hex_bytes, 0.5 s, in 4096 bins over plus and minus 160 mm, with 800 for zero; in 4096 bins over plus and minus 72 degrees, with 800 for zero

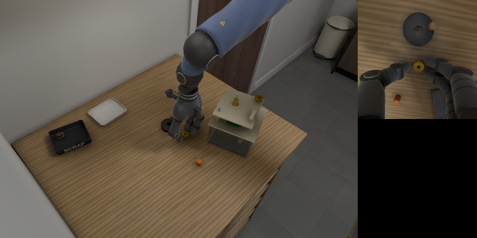R 43 726 590, -1 100 0, 68 0 73, 30, tips 0 -27 176, 15 26 178, -15 26 178. Base. Camera 754, 2 74 67, 100 -3 0

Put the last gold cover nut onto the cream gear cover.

80580480E800800800DAB8008348008007B88078007BB803800800800
